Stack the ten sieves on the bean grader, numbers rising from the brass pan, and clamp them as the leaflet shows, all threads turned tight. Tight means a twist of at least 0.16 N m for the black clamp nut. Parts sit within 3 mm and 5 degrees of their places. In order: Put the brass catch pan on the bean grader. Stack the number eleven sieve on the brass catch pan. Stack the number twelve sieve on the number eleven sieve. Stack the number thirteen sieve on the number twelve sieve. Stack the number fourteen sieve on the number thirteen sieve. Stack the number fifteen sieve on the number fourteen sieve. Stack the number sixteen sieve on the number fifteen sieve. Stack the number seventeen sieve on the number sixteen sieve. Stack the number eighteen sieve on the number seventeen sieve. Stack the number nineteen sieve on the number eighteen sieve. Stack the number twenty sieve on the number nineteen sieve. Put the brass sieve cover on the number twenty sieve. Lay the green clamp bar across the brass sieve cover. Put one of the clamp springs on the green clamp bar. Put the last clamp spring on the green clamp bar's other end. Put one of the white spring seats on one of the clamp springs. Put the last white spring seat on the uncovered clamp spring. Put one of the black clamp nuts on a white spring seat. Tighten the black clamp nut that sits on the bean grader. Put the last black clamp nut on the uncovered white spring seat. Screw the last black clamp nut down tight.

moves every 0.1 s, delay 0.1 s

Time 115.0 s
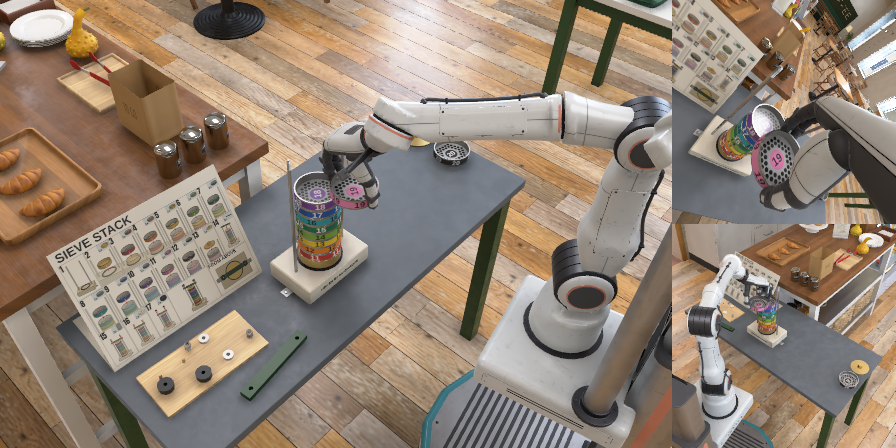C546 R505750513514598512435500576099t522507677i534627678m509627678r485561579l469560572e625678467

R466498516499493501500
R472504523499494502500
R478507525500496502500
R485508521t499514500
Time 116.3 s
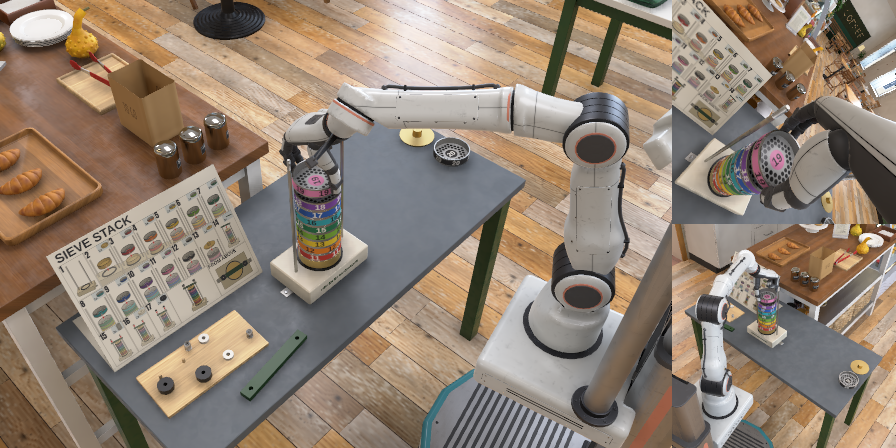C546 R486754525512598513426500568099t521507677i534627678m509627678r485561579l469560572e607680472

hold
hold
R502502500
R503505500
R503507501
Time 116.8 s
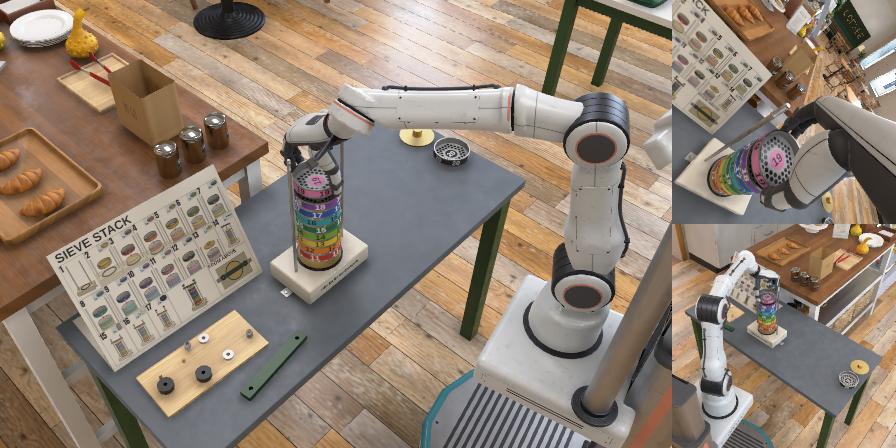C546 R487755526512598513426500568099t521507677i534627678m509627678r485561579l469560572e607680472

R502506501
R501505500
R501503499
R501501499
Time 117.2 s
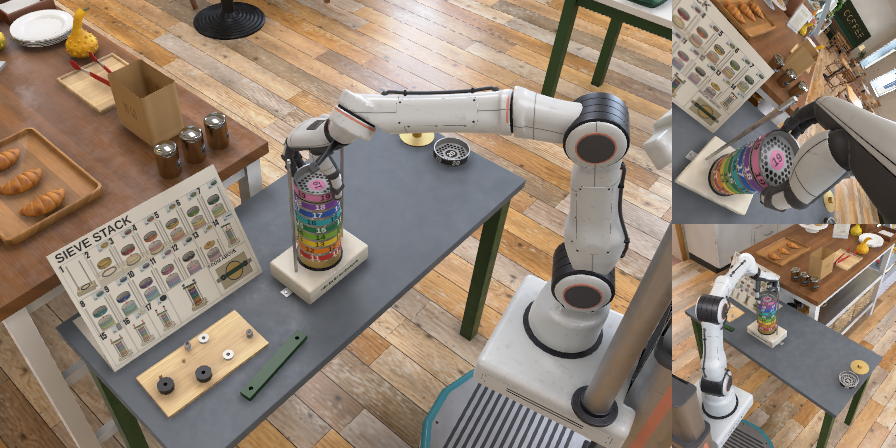C546 R487757526512598513426500568099t521507677i534627678m509627678r485561579l469560572e607680472

R501500500
R501500500
hold
hold
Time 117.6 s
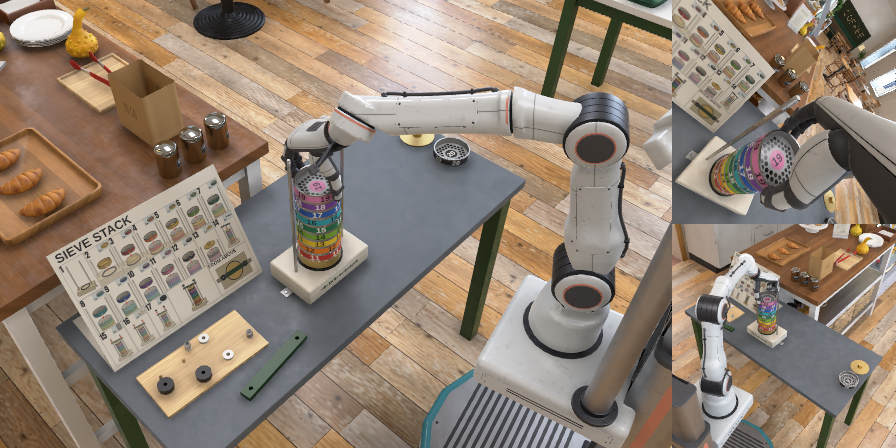C546 R487758525512598513426500568099t521507677i534627678m509627678r485561579l469560572e607680472

Rt500510500i499496500m500494500
R501499500500499500500t500503500i500499500m500498500
R501499500500500500500t500499500i500501500m500501500
R502497500t500499500i500502500
R502490500t500499500i500502500m500502500
R501482502t500498500i500503500m500502500
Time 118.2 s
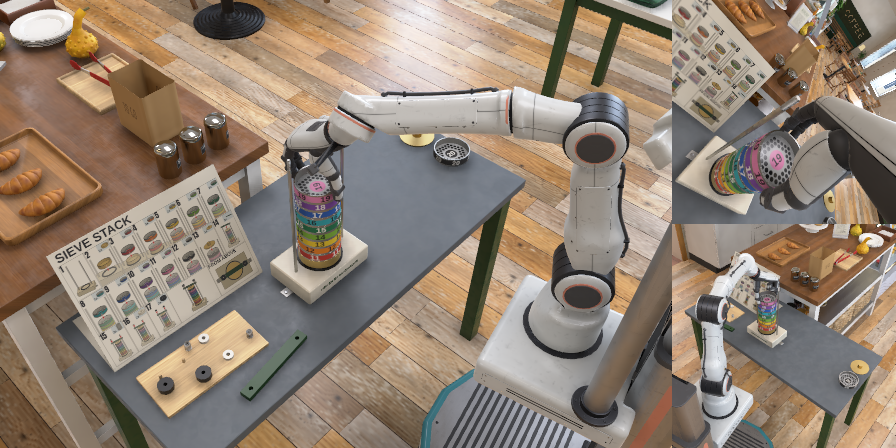C546 R487757525512598513426500568103t521505677i534629678m509629678r485561579l469560572e607680472

R501473506t500494500i500506500m500506500r500499502l500499502
R503469511t500491500i500507500m500508500
R507471517499501500500t500493500r500497508l501497507
R511476521499502500500m500503500r500498505l502496506
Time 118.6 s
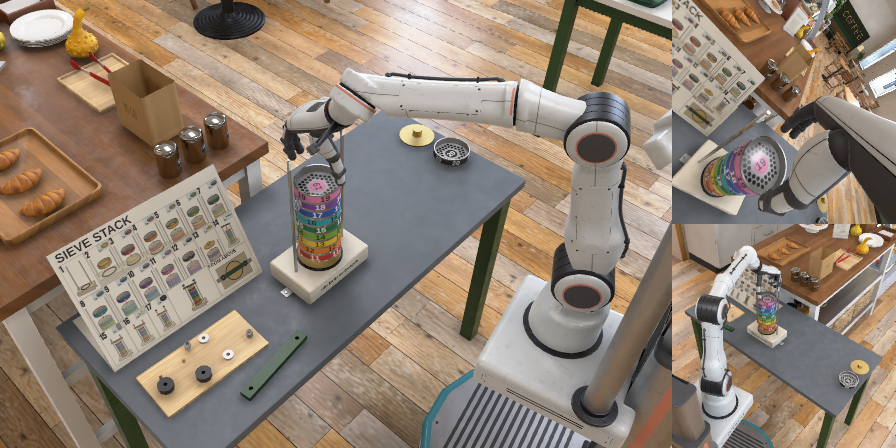C546 R487746529512598513427500568117t521497677i534635678m509636678r485560581l468559574e607680472

R519485524500503500500i500501500r500498509l501498507
R526494525500505500500r500499507l500500504
R532502526500506500500r500499506l500501504
R536508526501506500500r500500503
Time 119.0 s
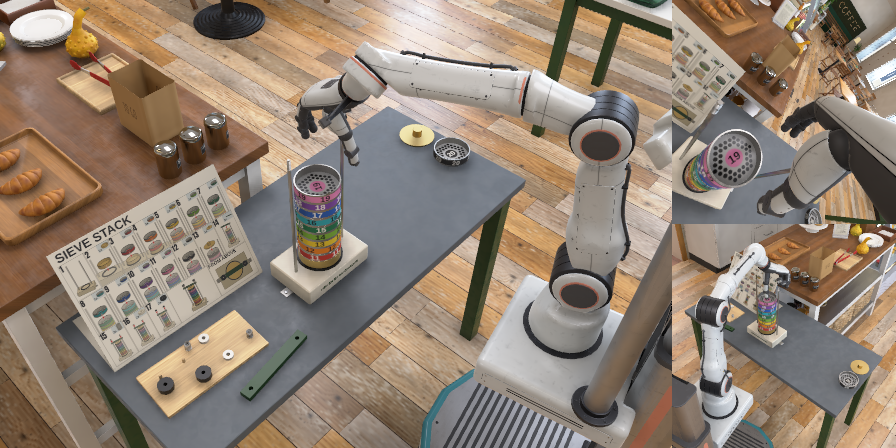C546 R496741539512599511431500572120t521496677i534637678m509637678r486557592l469556582e610679473

R537512526501507499500l501500502
R535514525501507499500r500500501l501499501
R535518527500507500500l501499501
R537520529500508500500
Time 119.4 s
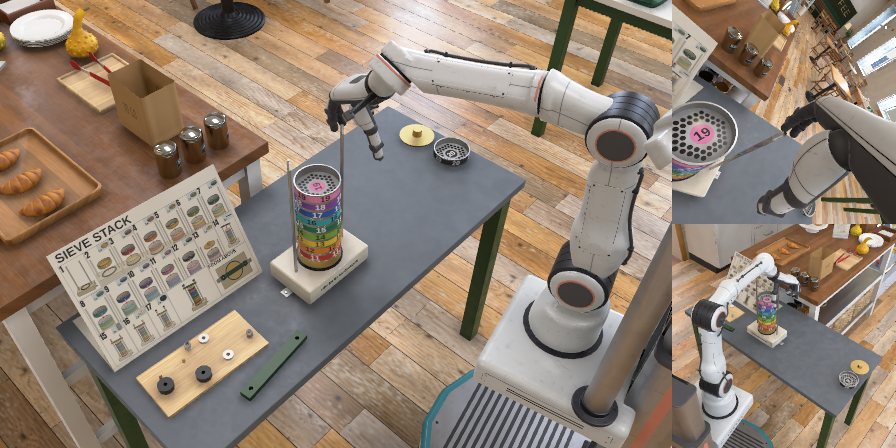C546 R511747551513599510438500578120t521496677i534637678m509637678r486557594l470556584e617678471

R537522532501509499500
R533523533501509499500
R531525535501509499500
R530526536501509499500
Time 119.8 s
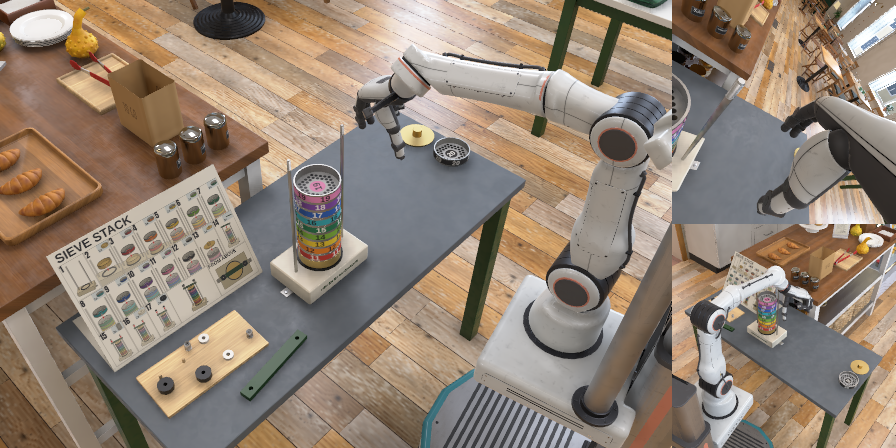C546 R526757565514599508449501586120t521496677i534637678m509637678r486557594l470555584e619678470

R529527537501509500500
R528527537501509500500
R527527537502509499500
R527528537502510499500
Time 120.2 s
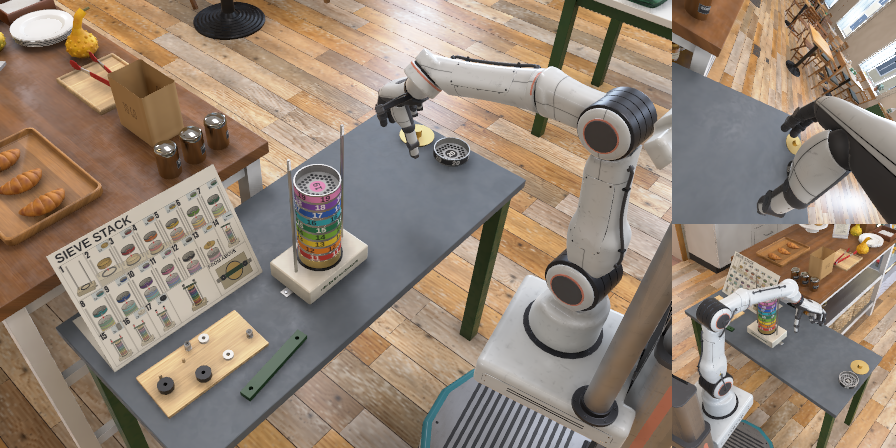C546 R538769581515599505461501592120t521496677i534637678m509637678r486557594l470555584e616679475

R528529537501510499500
R528529537501509500500
R528528536502509500500
R530528536502509499500
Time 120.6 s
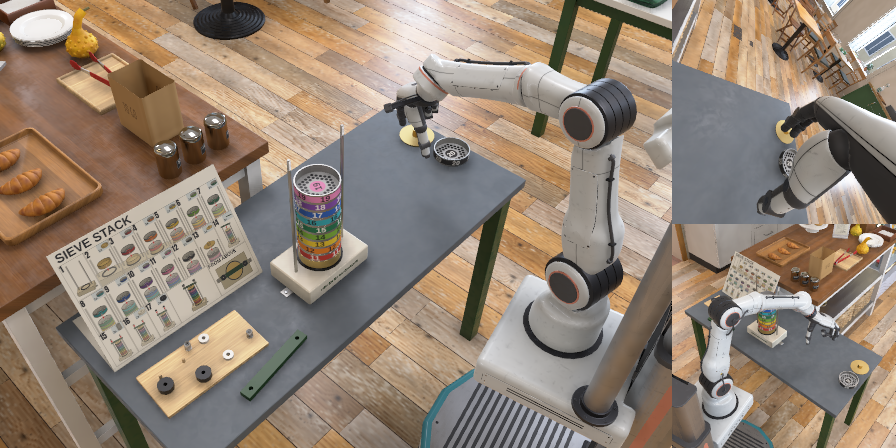C546 R550782597516599503474502597120t521496677i534637678m509637678r486557594l470555584e611681484

R530527536502509499500
R531527536502509500500
R531526535502509500500
R532526535502509499500
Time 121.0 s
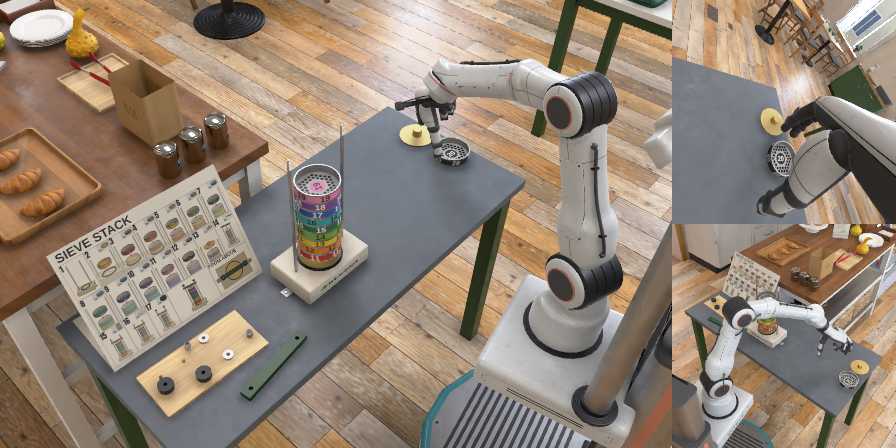C546 R563794613517599501488501599120t521496677i534637678m509637678r486557594l470555584e607684496

R531524536502509499500
R531524536501508500500
R527524531501507500500
R521523525502506499500
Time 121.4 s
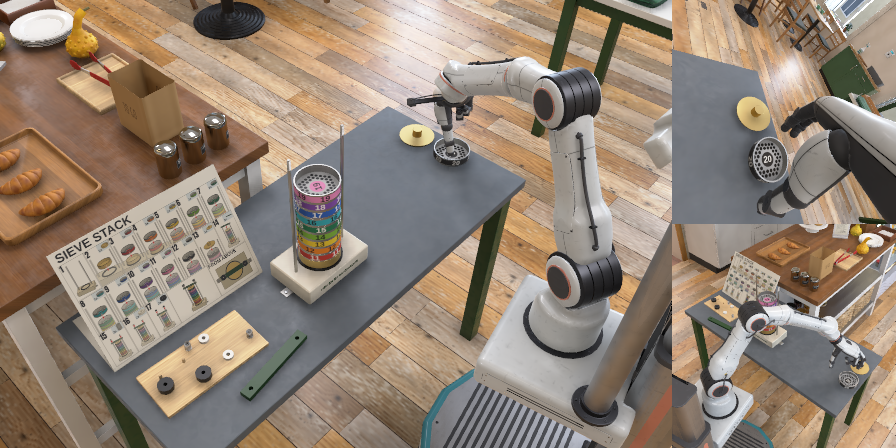C546 R576805628517599498500502600120t521496677i534637678m509637678r486557594l470555584e606691509

R512520516
R506516508502501500500
R502508502
hold
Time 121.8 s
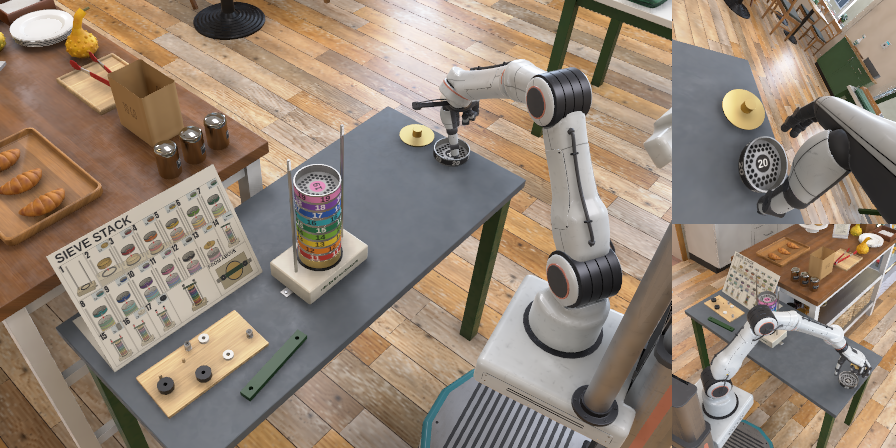C546 R581813634517599498505501600120t521496677i534637678m509637678r486557594l470555584e605696518

hold
hold
hold
R499499499
R499499498
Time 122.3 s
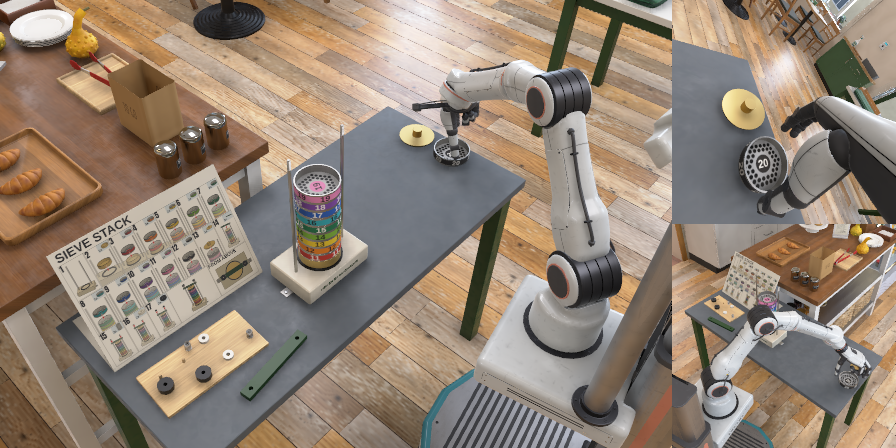C546 R581814634517599499505500600120t521496677i534637678m509637678r486557594l470555584e605696518

hold
hold
hold
R500505499
R500512500t501502500i500498500m500497500
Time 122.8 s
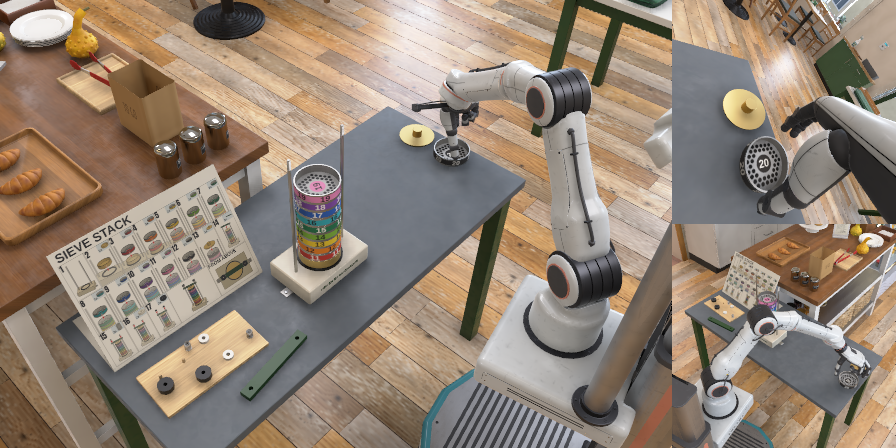C546 R581814634517599499504500600120t521496677i534637678m509637678r486557594l470555584e605696518

R500519499t501508500i500493500m500491500
R500520499t500511500i500489500m500488500
R500518499t500511500i500489500m500488500
R501513499t500509500i500491500m500495500
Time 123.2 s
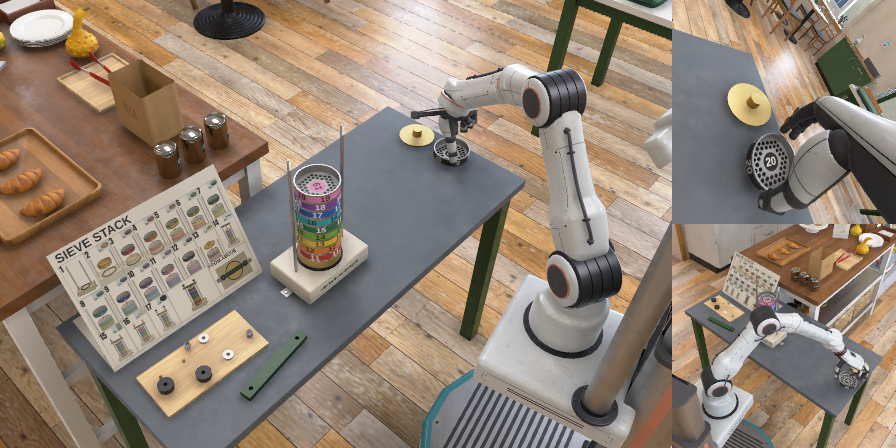C546 R581821634517599499505501600106t522503677i534630678m509629678r486557594l470555584e604698521

R501508499t501500500i500501500m500499500
Rt501506500i499499500m500497500r500500498l500500499
Rt501512501i499496501m500494500r500500496l501500496
Rt501516500i499494500m500492499r500500496l501501496
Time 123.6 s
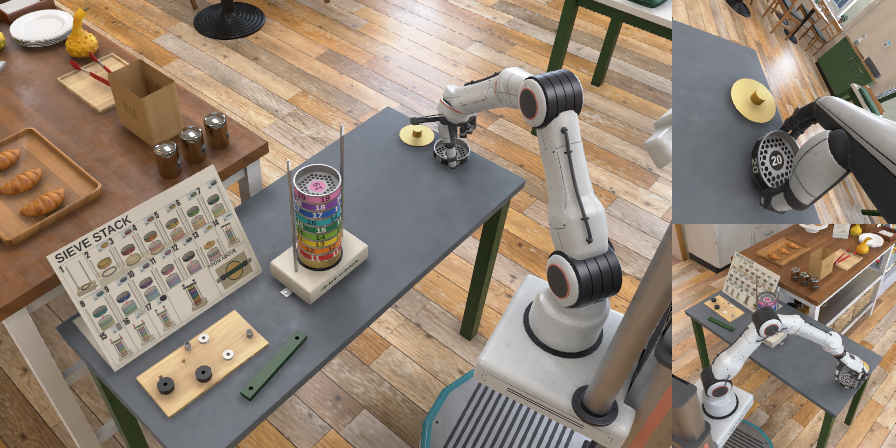C546 R581825634517599499504500600101t521505677i534627678m509627678r486557594l470555584e603700522

Ri500494500r500500496l501501496
R500499499t501516500i500493500m500491499r500500496l501501496
Rr500501496
Rr500501496l500501497
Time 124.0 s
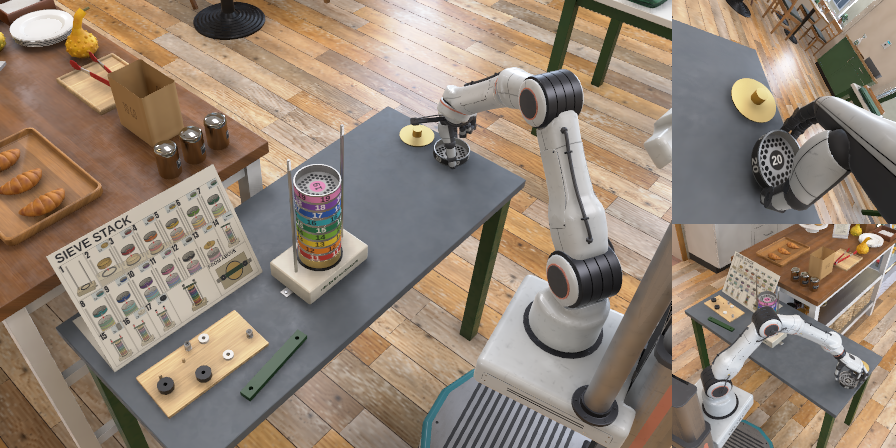C546 R581825634517599499504500600099t521506677i534626678m509626678r486557588l470556579e603700522

R500497499r500501496l500501497
R500490498
R498482496r500501496l500501497
R494474488500499500500
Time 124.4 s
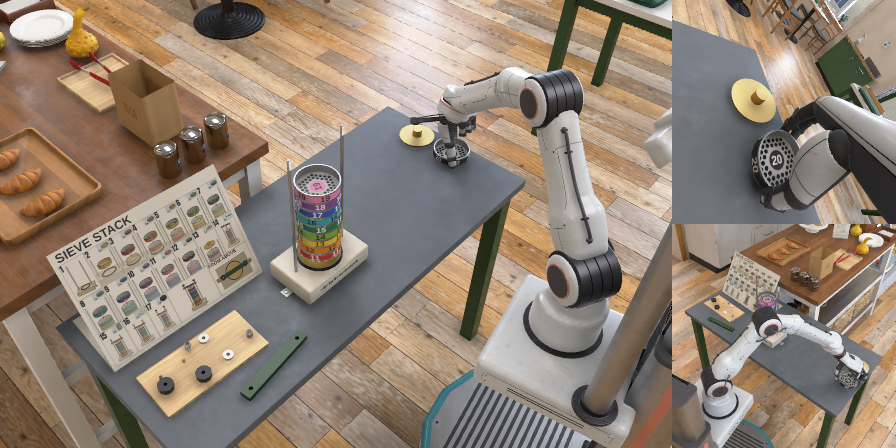C546 R581824634517599499504500600099t521506677i534626678m509626678r486558584l470558575e603699522

R490471478500497499500
R484470468500495500500r499502498l500501499
R480472460500494500500
R478475456499494500500
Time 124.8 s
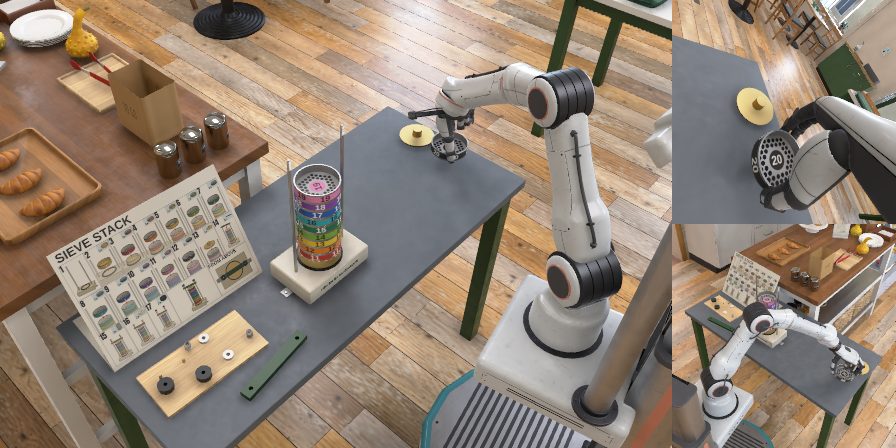C546 R576812626517599500500500600099t521506677i534626678m509626678r486559581l469559573e605692512

R477476454499493500500r500502499
R478477456499493500500
R478477456498493500500
R477476456498493500500
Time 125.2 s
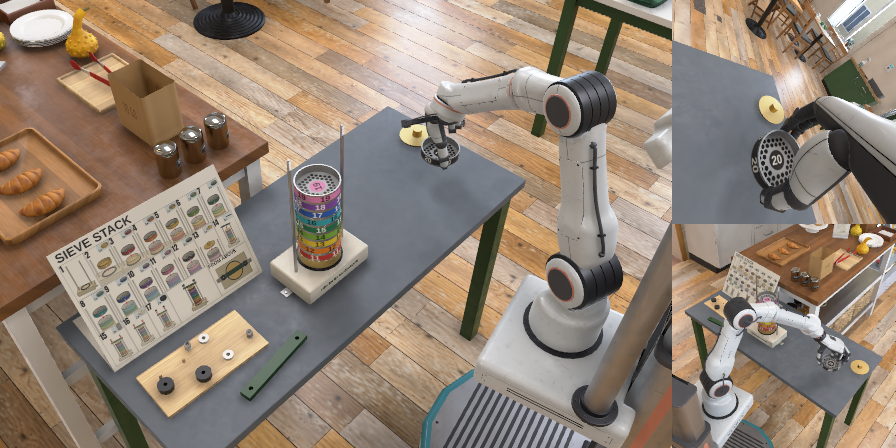C546 R567802607517598503490498599099t521506677i534626678m509626678r486561580l469559572e608684495

R477475455498493500500
R477475455498493500500
R477475457498493500500
R478474458498493500500
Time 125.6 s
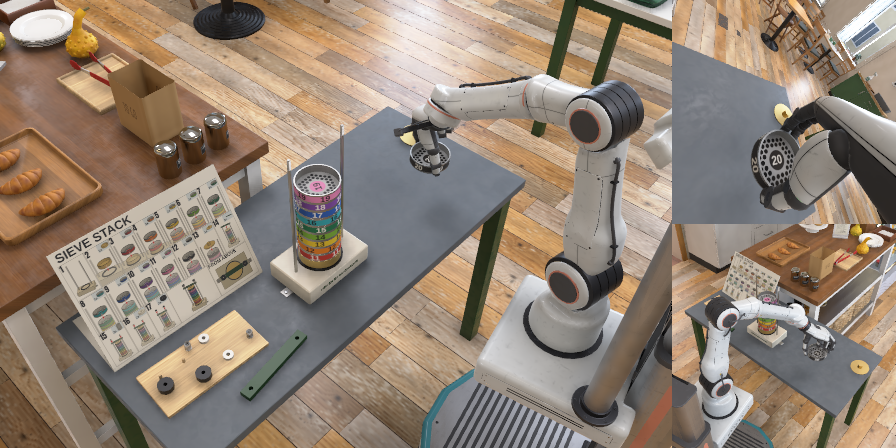C546 R557791588517598505480498598099t521506677i534626678m509626678r486561579l469559572e614680480

R478473457498492500500
R478473456498492500500
R479474456498493500500
R480474457498493501500
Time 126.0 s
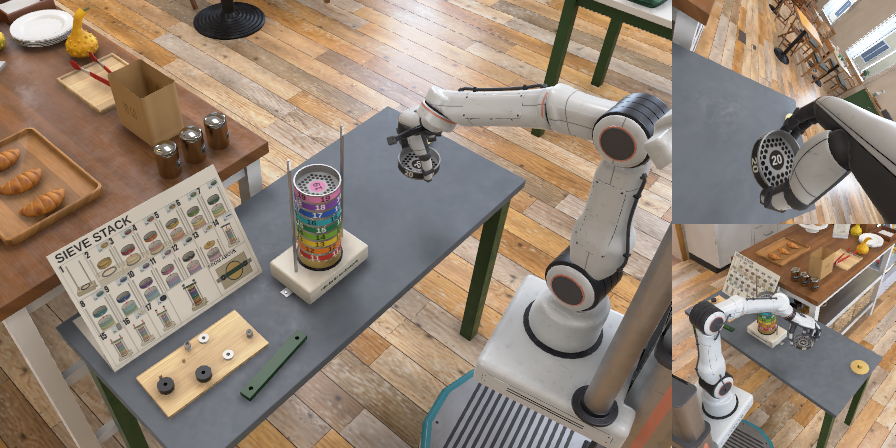C546 R548780570517598507469498595099t521506677i534626678m509626678r486561579l469559572e622678469

R480474456498492501500
R480474455498492500500
R480475456498493500500
R480474455498493500500
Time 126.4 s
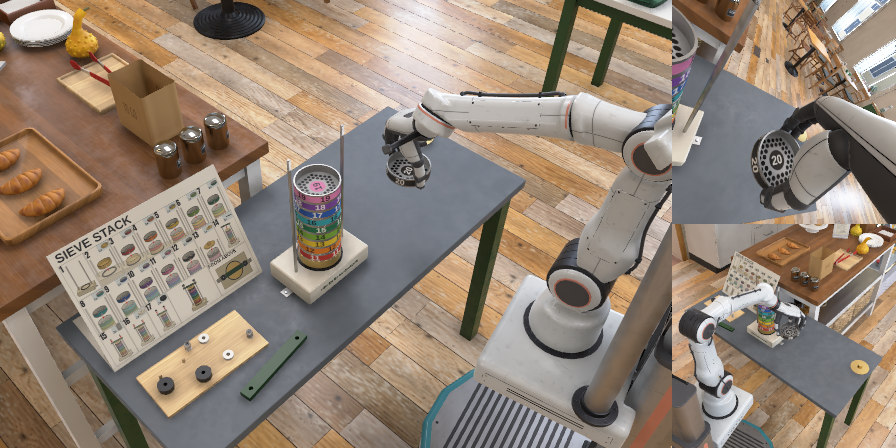C546 R539769551516598509459498591099t521506677i534626678m509626678r486561579l469559572e631679462

R480475457497492500500
R477474457497492500500
R475475459498492500500
R473475463498492500500
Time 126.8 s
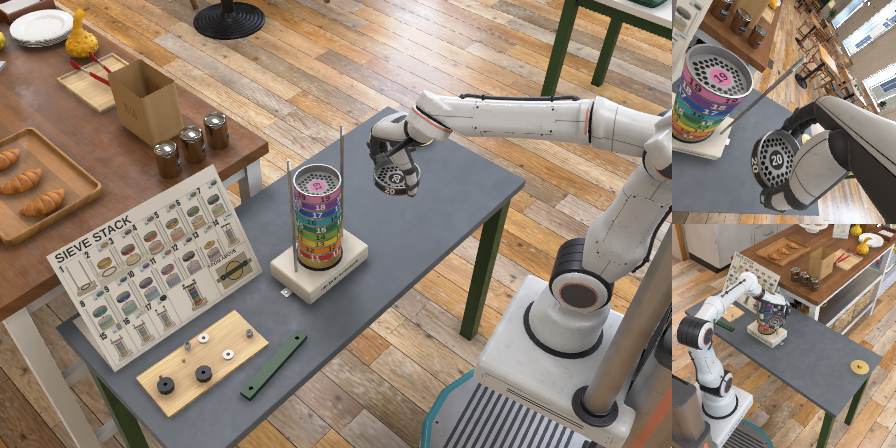C546 R530758532514598510449499586099t521506677i534626678m509626678r486561579l469559572e638680462

R472476469498492500500
R469478476498492500500
R467481482499492500500
R463483490499492500500
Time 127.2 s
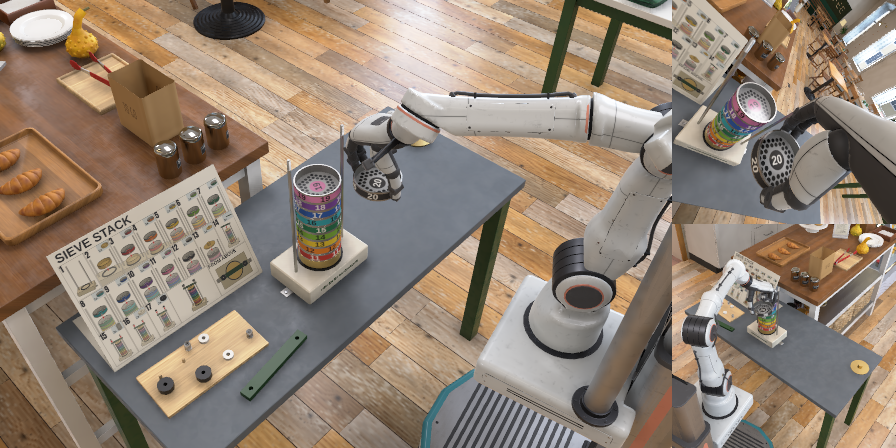C546 R518748518514598512439499579099t521506677i534626678m509626678r486561579l469559572e635679465

R461486497499493500500
R459492506499493501500
R461498514499494501500
R465504521499495501500
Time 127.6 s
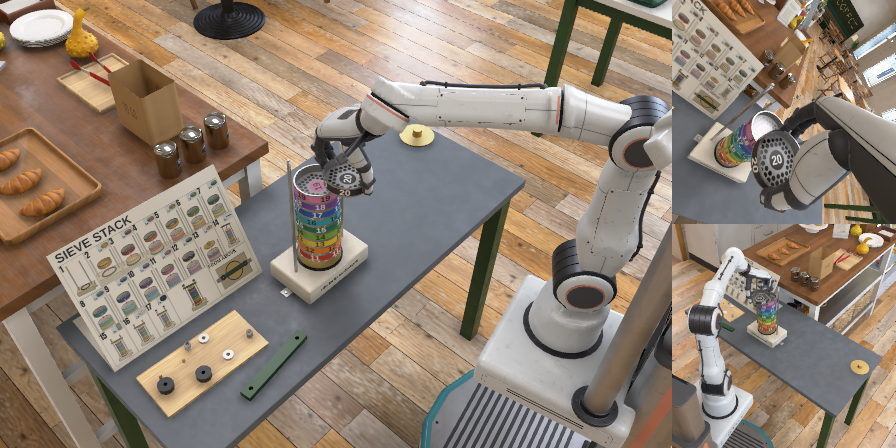C546 R501742516513598513431500572099t522506677i534626678m509626678r486561579l469559572e622678468

R472508523500497501500
R481510519
R488509513500499502500
R495504507
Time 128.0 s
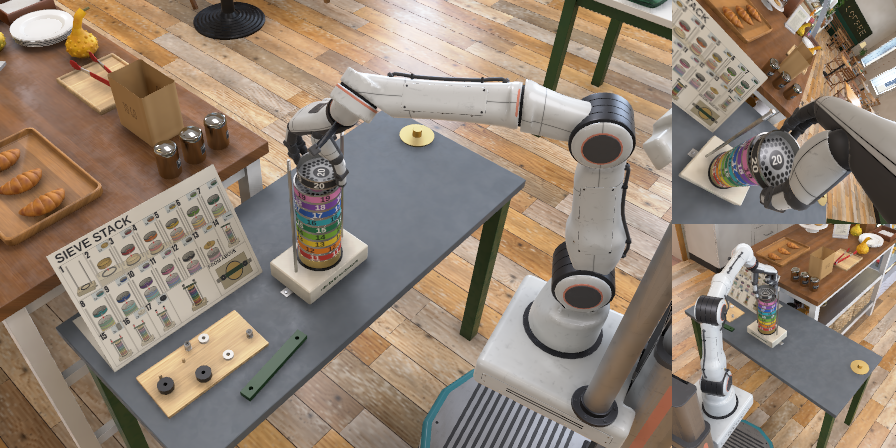C546 R488746524514598512427502569099t522506677i534626678m509626678r486561579l469559572e608680472

R500500503
hold
R501499501501500501500
hold
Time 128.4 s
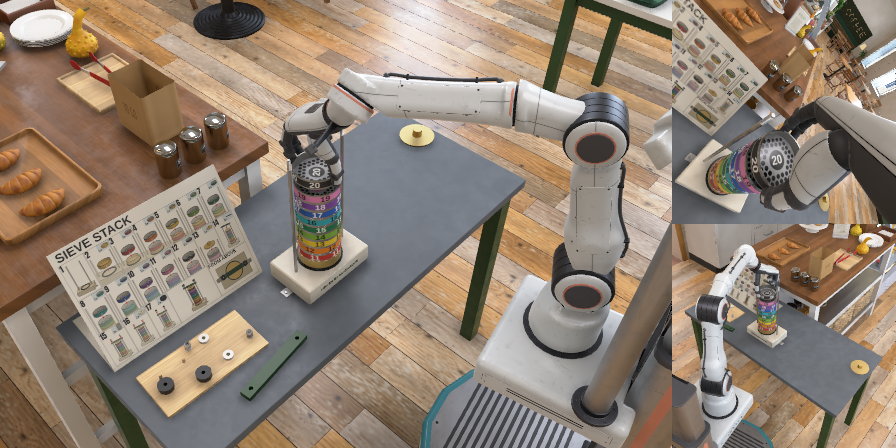C546 R486747526512598512427501568099t521506677i534626678m509626678r486561579l469559572e607680472

hold
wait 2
R502499500
R503499501
R502499501
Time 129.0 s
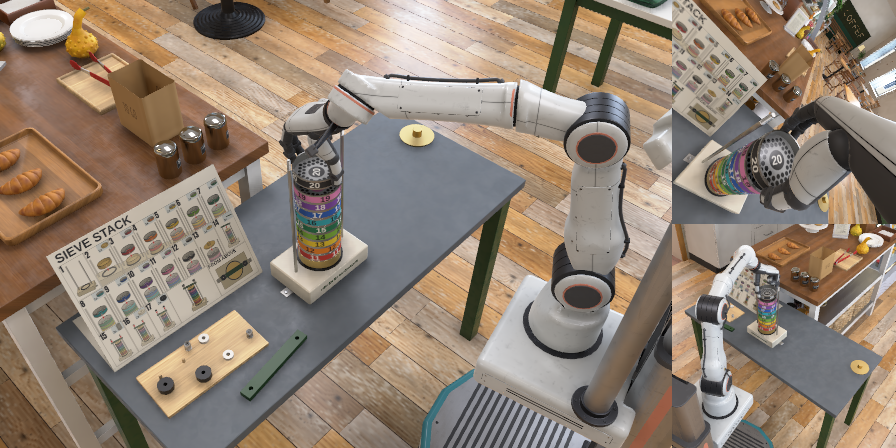C546 R487747526512598513427500568099t522506677i534626678m509626678r486561579l469559572e607680472

hold
hold
R501503499
R501506499
R501508499
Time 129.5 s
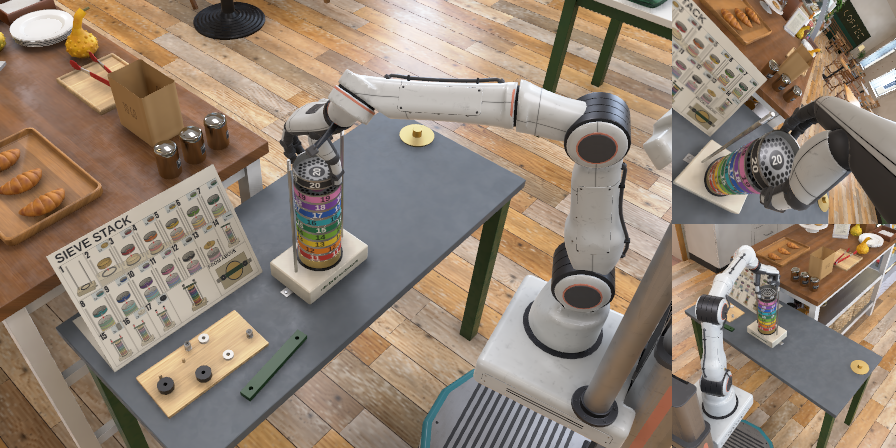C546 R487748526512598513427500568099t521506677i534626678m509626678r486561579l469559572e607680472

R501507500
R501506500
R501503500
R501501500
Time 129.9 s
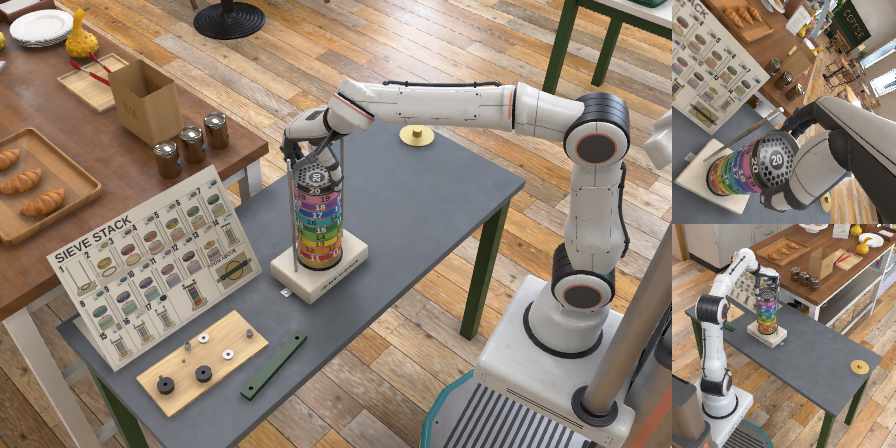C546 R486752526512598513427500568099t522506677i534626678m509626678r486561579l469559572e607680472

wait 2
Rt500508500i500496500m500496500
R502499500500499500500t500499500i500499500m500499500
Ri500501500m500501500
R502497500500501500500t500499500i500502500m500502500
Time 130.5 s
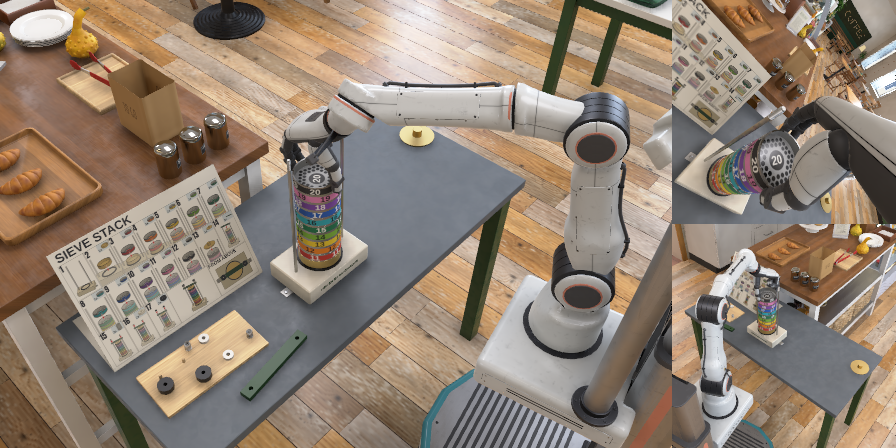C546 R487752526512598513426500567101t521505676i534626678m509627678r486561579l469559572e607680472

R502491501t500499500i500503500m500503500
R503483503t500498500i500503500m500503500
R507478511t500491500i500508500m500508500r500497504l501497503
R512478519499500501500i500508500m500508500r500496505l500498504
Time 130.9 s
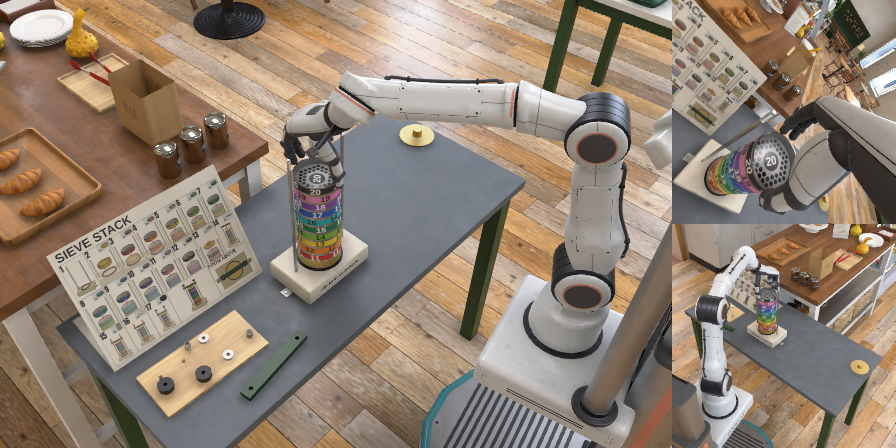C546 R487747527512598513427500568106t521503676i534630678m509630678r486561580l469559572e608680472

R517481527r500497509l501497508
R522484533499500501500t500505500i500497500m500496500r500499511l501498510
R524489537499500501500t500512500i500490500m500488500
R525494539499500501500t500513500i500489500m500488500
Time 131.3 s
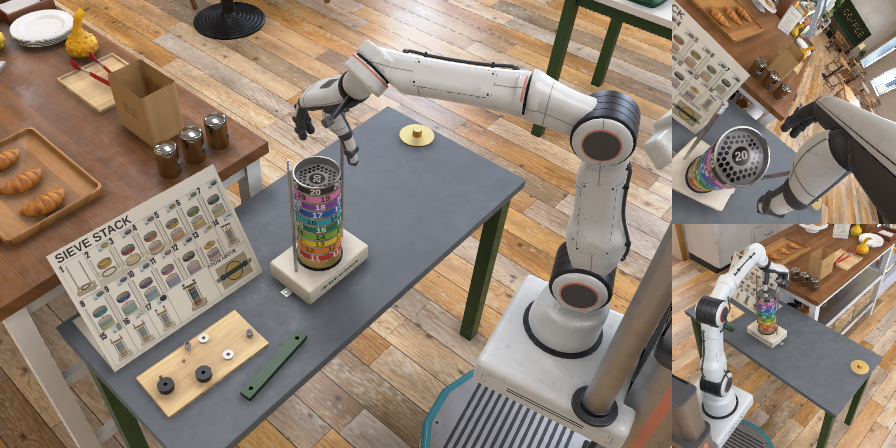C546 R494740539511599511427500568115t521498677i534634678m509634678r486557591l470555583e611679473

R526501541t500512500i500489500m500488500
R527507541500500501500t500512500i500489500m500488500
R527515541500500501500t500511500i500489500m500488500
R527521542499501501500t500510500i500489500m500488500
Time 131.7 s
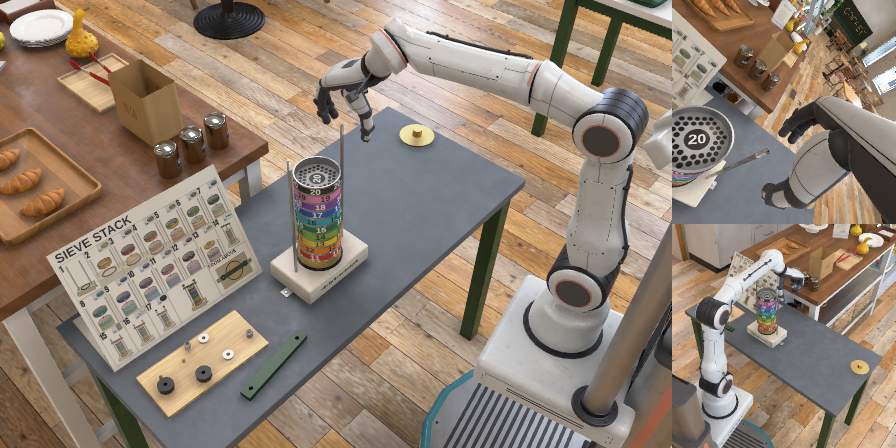C546 R505742557509599509426500568083t521514677i534619678m509618678r486557594l470555585e613679474

R526527542499501501500t500510500i500488500m500488500
R526529541500500502500t500509500i500488500m500488500
R525529540t500509500i500494500m500495500
R524529541500500501500t500508500i500494500m500496500
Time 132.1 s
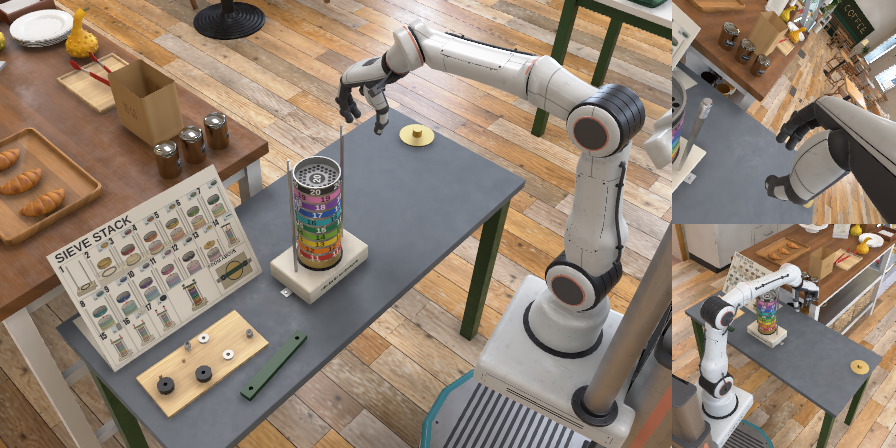C546 R516753575508599507426501568056t521526677i534605678m509603678r486557594l470555585e612679478

R523528542500501501500t500501500i499497500l500500499
R523527543500501501500t500504499i499494499m500495499r500500497l501501497
R523526543500500502500t500502500i500499500m500499500r500499500l501500500
R523526544t500505500i500497500m500499500r500500499l501500500
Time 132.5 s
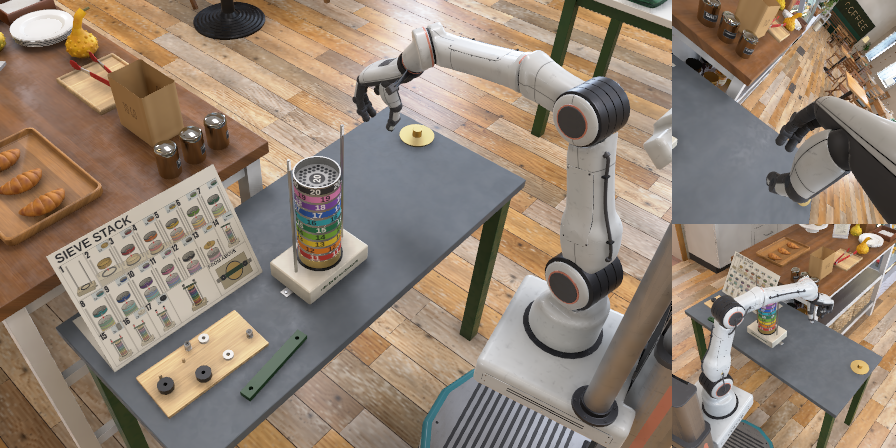C546 R525766594506600506427501568047t521532676i533599678m509599677r486557592l470556583e609681487

R522526544500501501500t500500501i500501501m500501501r500500502l500500502
R521526542500501501500i500501500
R521529542500500502500t500499500m500501500
R521529541500500502500
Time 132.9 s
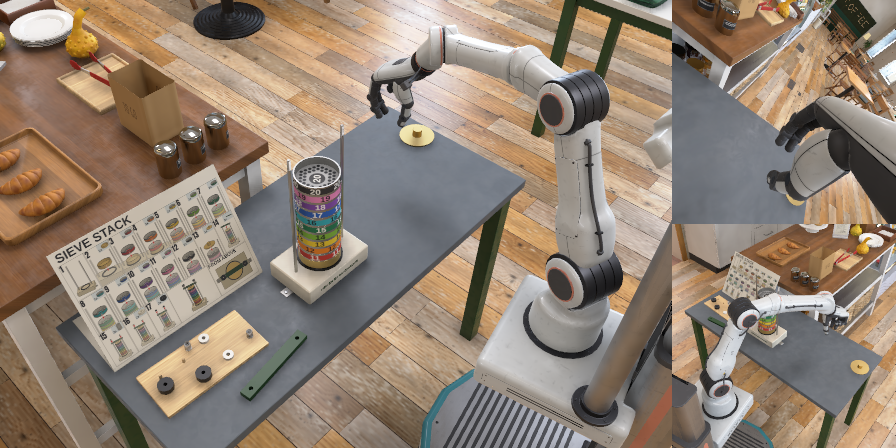C546 R535778613505600504427501568046t521533677i533600678m509600678r486557594l470556585e606686501

R522531541
R522531541500500501500
R523530541500500502500
R523528540500500502500
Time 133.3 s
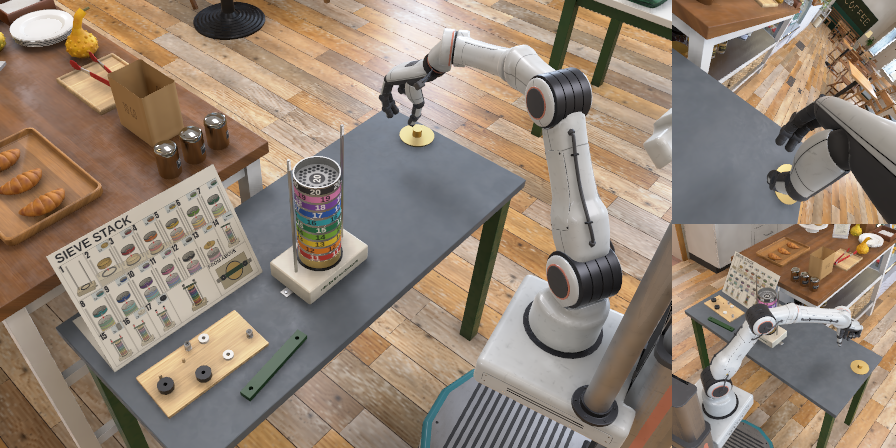C546 R544792631503600502426501568046t521533677i534600678m509600678r486557594l470556585e605695516

R523527540500500502500
R523527540500500502500
R521527535
R517526528500501501500
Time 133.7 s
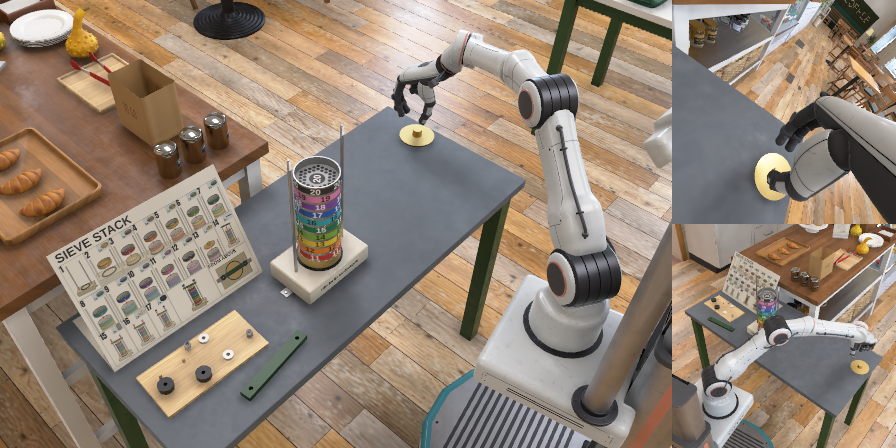C546 R554804649501600500426501568046t521533677i534600678m509600678r486557594l470556585e606709532

R510522517
R505517509501500501500
R501508502
hold
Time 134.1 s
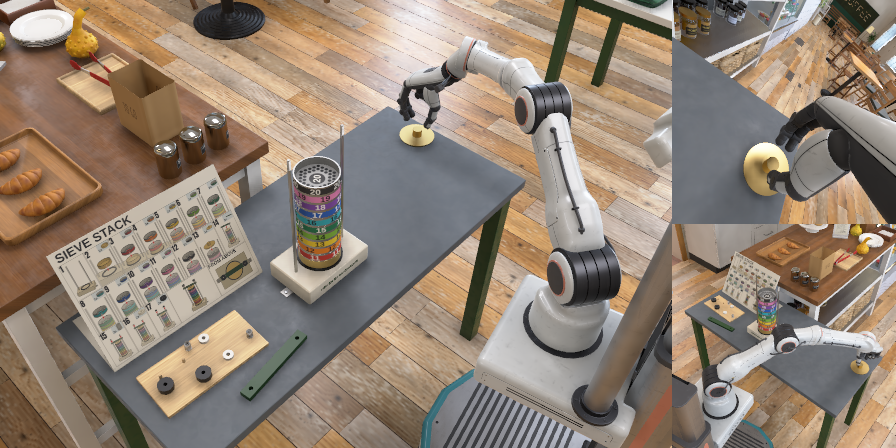C546 R558814656500600499427501568046t521533677i534600678m509600678r486557594l470556585e608719541

hold
hold
R499499499
hold
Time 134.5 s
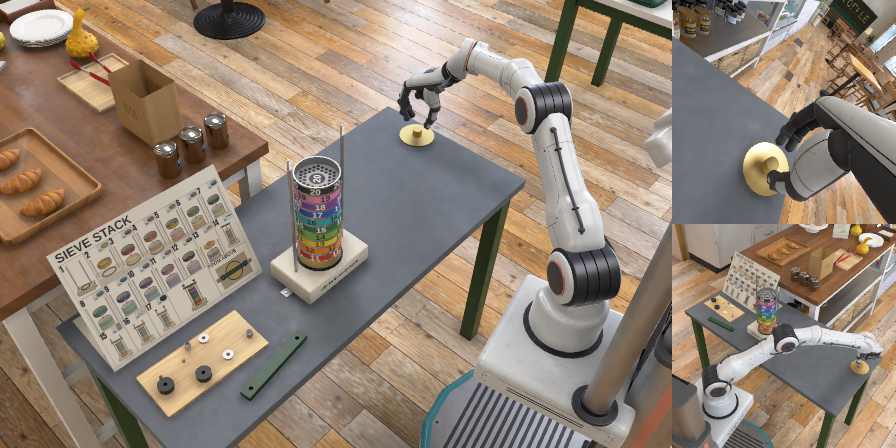C546 R558814656500600500427500568046t521533677i534600678m509600678r486557594l470556585e608719541

R500502499
R501507499
R502513499t500506500i500494500m500495500
R502517499t500511500i500489500m500489500
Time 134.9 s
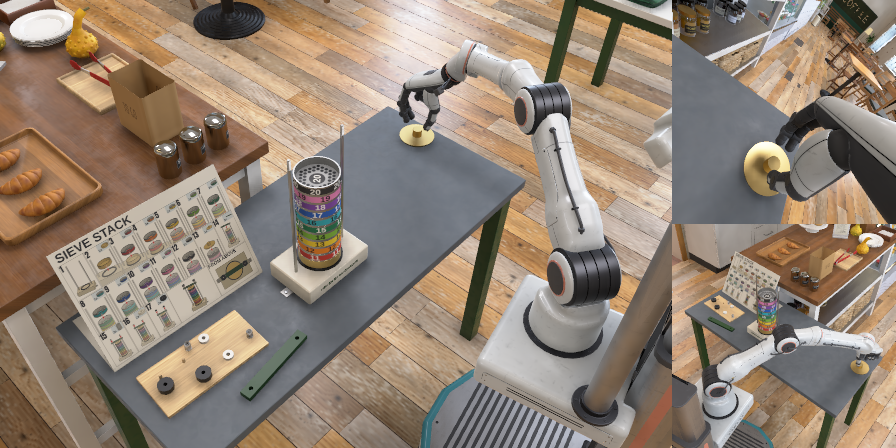C546 R558816656500600500427500568046t521533677i534600678m509600678r486557594l470556585e607720541

R501518499t500512500i500488500m500488500
R500514499t500511500i500488500m500488500
R500508499t500501500i500498500m500499500
Rt500505498i499498499m500499499r500500497l500500498
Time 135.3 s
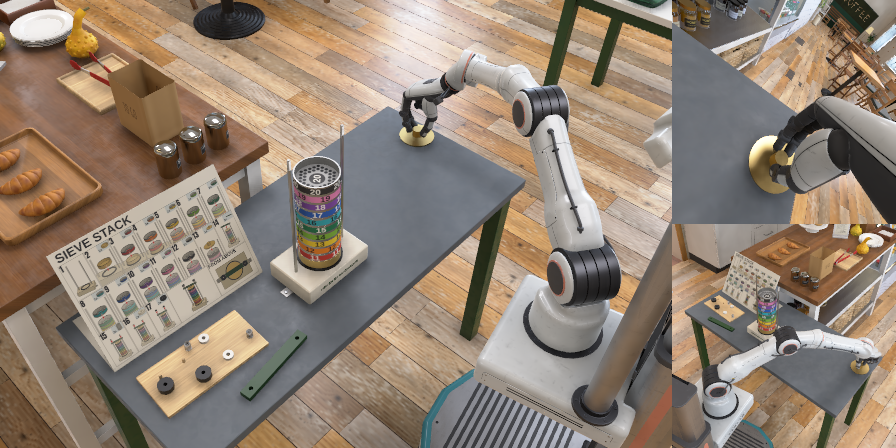C546 R558823657500600500427500568021t522545677i534587679m509588678r486557594l470556585e607722543

R500501498t501511496i499497498m500497497r500500496l501500496
Rt501513496i499495498m500495497r500500496
Rt501513497i499494499m500493498r500500496l501501496
Ri499494498r500500496l501501496
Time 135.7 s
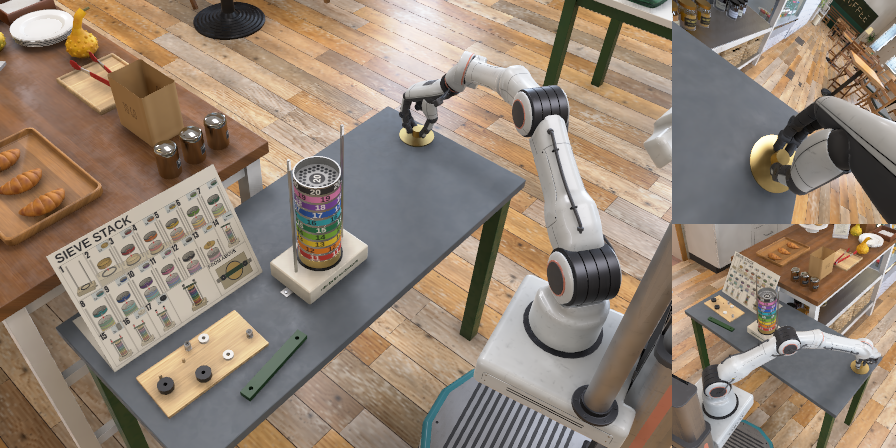C546 R558824656500600500427500568020t522546676i533587677m509588677r486557590l470556581e607723543

Rr500500496
Rr500501496l500501497
Rr500501496l500501497
R500494498
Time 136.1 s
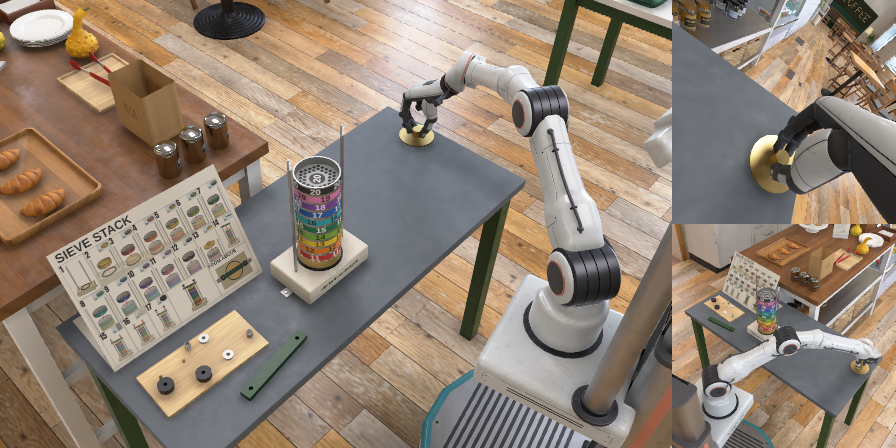C546 R558824656500600500427500568019t522546676i533586677m509588677r486558585l470557577e607723543

R500485497r499501496l500501497
R498474491
R494466481
R490463470r500502498l500501498
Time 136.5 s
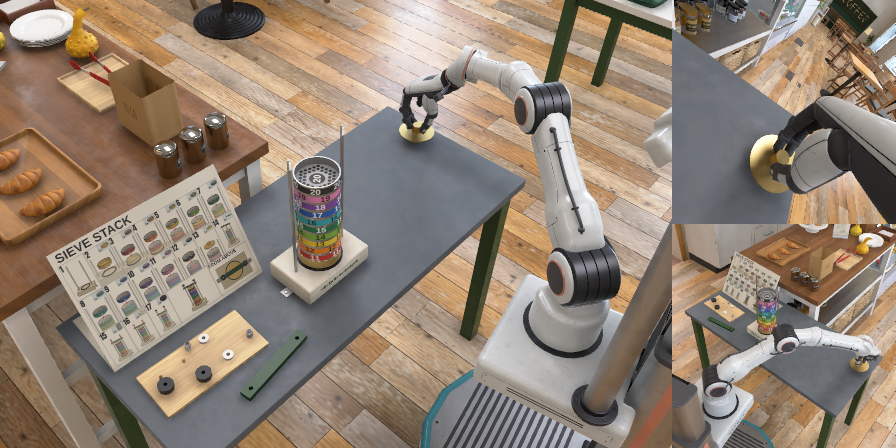C546 R558817654500600500427500568020t522546676i533586677m509588678r486558581l469558573e607719541

R487463462
R485465456
R484467454
R484468454
